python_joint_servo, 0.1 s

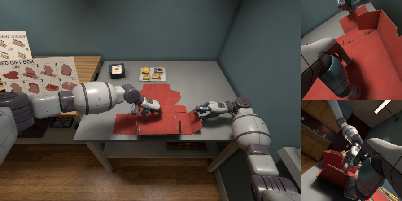R joints 26 25 2 66 106 -101 -94, 586 -274 71, 1 73 -68, -2 68 73, 21, tips 24 31 130, 25 91 135, 9 54 93. L joints 70 34 -94 90 81 -36 -23, 617 -11 23, 1 0 -100, -26 96 -1, 47, tips 22 -11 153, 22 -102 155, 9 -54 92. Torso joints 569. Base. Head 0 48. Camera 101 -1 748, 67 0 -74, 0 -100 0
right.servo_j([0.453, 0.435, 0.033, 1.157, 1.853, -1.766, -1.639])
right.gripper.move(0.021)
right.move_thumb(0.024, 0.031, 0.130)
right.move_index(0.025, 0.091, 0.135)
right.move_middle(0.009, 0.054, 0.093)
left.servo_j([1.226, 0.601, -1.643, 1.577, 1.422, -0.630, -0.406])
left.gripper.move(0.047)
left.move_thumb(0.022, -0.011, 0.153)
left.move_index(0.022, -0.102, 0.155)
left.move_middle(0.009, -0.054, 0.092)
torso.move(0.569)
base.move(0.000, 0.000, 0.000)
head.move(-0.001, 0.839)

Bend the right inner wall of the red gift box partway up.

right.servo_j([0.450, 0.421, 0.015, 1.209, 1.837, -1.730, -1.602])
right.gripper.move(0.025)
right.move_thumb(0.024, 0.027, 0.134)
right.move_index(0.024, 0.091, 0.135)
left.servo_j([1.220, 0.596, -1.646, 1.562, 1.420, -0.622, -0.417])
left.gripper.move(0.046)
left.move_thumb(0.022, -0.012, 0.154)
left.move_index(0.021, -0.103, 0.154)
torso.move(0.567)
